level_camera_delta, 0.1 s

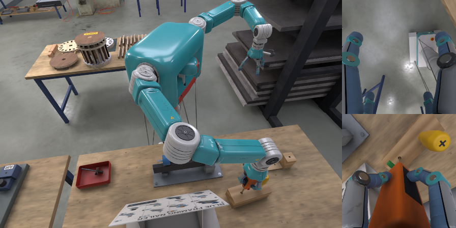R 284 747 318, 0 100 0, 23 0 -97, 35, tips 0 -23 122, 24 0 122, 0 25 122, -24 0 122. L 451 640 963, 0 100 1, 20 1 -98, 126, tips 0 73 123, 73 0 123, 0 -73 123, -73 0 123. Base. Camera 962, -4 73 68, 100 5 0

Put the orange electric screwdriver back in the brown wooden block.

R500501500500500500485t500531479i457496464m501459467r541496469 L500500500t500500499i500500500m500500500r500500500 B500500500
